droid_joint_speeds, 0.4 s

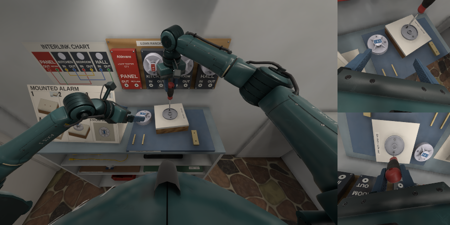R joints 88 7 -73 64 74 -98 30, 572 -13 1057, 16 2 -99, -41 91 -5, 32. L joints 34 53 -36 128 -127 69 21, 463 155 994, 56 -42 -71, -59 -81 2, 105. Torso joints 421. Base. Head -1 45. Camera 110 -1 1351, 71 -1 -71, -1 -100 0

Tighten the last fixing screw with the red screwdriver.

[-0.05, 0.00, 0.08, 0.02, -0.07, -0.03, 0.71, 1.00, 0.00, 0.00, 0.00, 0.00, 0.00, 0.00, 0.00, 0.05, 0.000, 0.000, 0.000, 0.000, 0.00, 0.00]
